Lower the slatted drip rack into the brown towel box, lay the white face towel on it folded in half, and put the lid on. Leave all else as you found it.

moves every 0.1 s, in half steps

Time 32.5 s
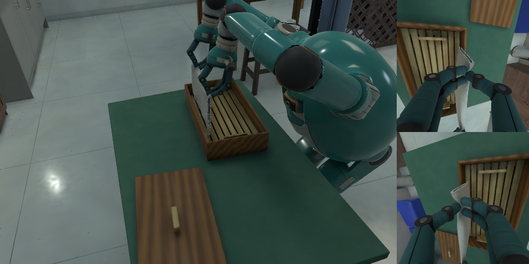C538 R496631518474596494594527519000t500488643i512504644m488504644e515594594 L506630467474596494406473481000t500513643i512500643m488502645e549581401

R489552498503500483500 L491554498505498483500
R521552504505500481500 L521552502505500481500
R545546510505498481500e500512510 L544546508505500481500
R551542511505498481500t500523487e502508512 L551542511505500481500
R551542511505500481500e499512508 L551542511505500481500
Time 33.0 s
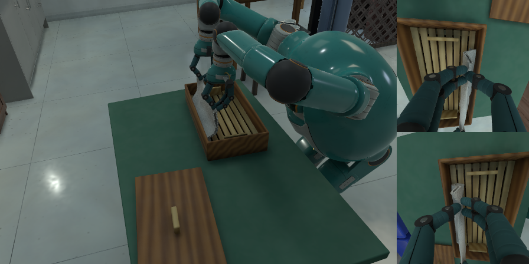C538 R502644519490599497597510521000t500488642i512504645m488504644e513598594 L512643468490600498403490480000t500513643i512500643m488502645e545587400

R549546509504500479500e499512506 L551546511504500479500
R547546510503500481500e499516508 L549546511505500481500
R545550510503500483500e497520507 L547550510503500483500
R540552509503500485500i500480489m500482490e495522505 L540552509503498485500
R534556506502500487500e497518505 L534556506502500487500
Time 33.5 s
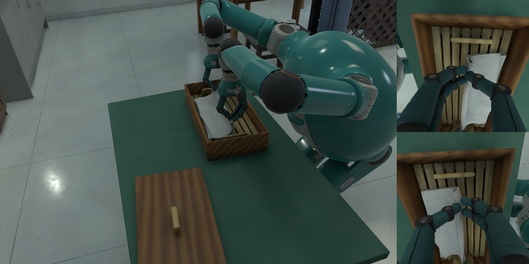C538 R514657522506600501598493521000t500488642i512504645m488504644e513603596 L525656471506600501402507479000t500513643i512500643m488502645e542593399

R527552505e497520507 L527552505501500494500
R521542506e499516504 L521542506502500498500
R513524504 L513524504
hold
hold
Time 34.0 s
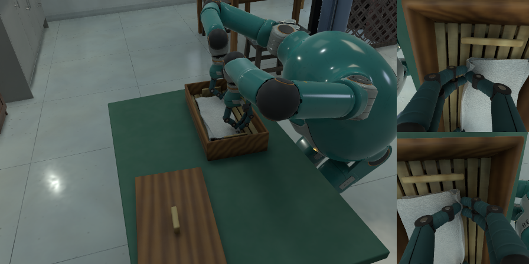C538 R519667523509600501597491521000t500488642i512504645m488504644e512606597 L529665472510600502403510479000t500513643i512500643m488502645e541597399

hold
Rt500520490i500484491m500486492 Lt500480489i500511494m500517490
R498498500t500506497i500499497m500500498 Lt500496497i500494500m500497498
R498496500t500489502i500517501m500517502 L500498500t500514502i500474504m500474502
R500494500t500482503i500523502m500523502 L500496500t500521503i500473504m500468502
R500492500t500480503i500523502m500522502 L500492500t500522503i500473502m500469501
R500490500t500490502i500512501m500512501 L500486500t500512501i500485500m500484500
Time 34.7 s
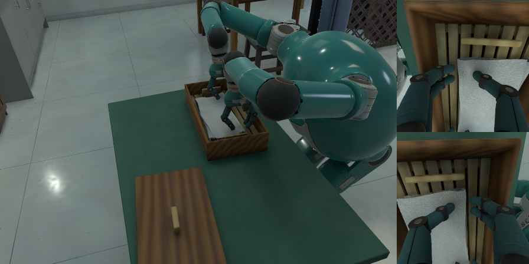C538 R519665523509600501597491521033t500473645i512524646m488524646e513605597 L529665472510600502403510479040t500530645i512474647m488473647e541596398

R500482500i500504500m500504500 L500472500t500504500i500493500
R500474500 L498456498m500499500
R500456500t500501500 L495432495e520464498
R500440500 L491416483
R500430502500500502500 L475430454
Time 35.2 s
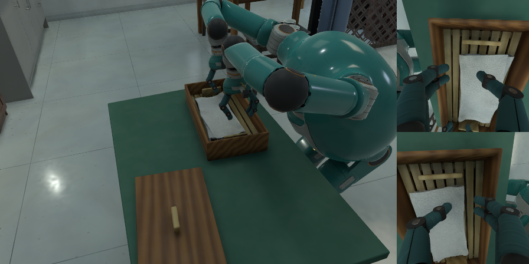C538 R519656523509600501597491521040t500471646i512528646m488528646e514602597 L528650470509600502403510479051t500535645i512467647m488467647e545590397

R497428505501500504500 L460458426498500502500
R490430514499500506500 L451484409
R482436526498498511500e526476522 L446496404498502502500
R473448540498500513500e535480534 L445500402
R466460549499500514500e536494542 L447500402498502502500
